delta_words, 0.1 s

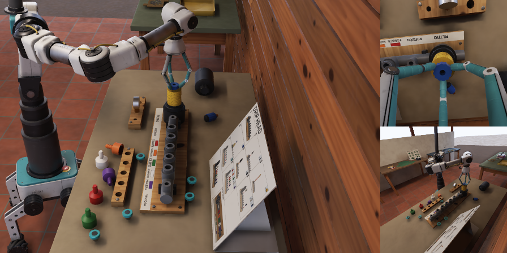R -44 844 1530, 0 100 0, 60 0 80, 33, tips 0 -25 199, 18 11 199, -20 10 199. Base. Camera 1024, 1 56 83, 100 -2 0

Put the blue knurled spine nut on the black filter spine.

R left 1 down 1 near 1 ccw 11 open 2t500499500i501499500m500499500 B500500500
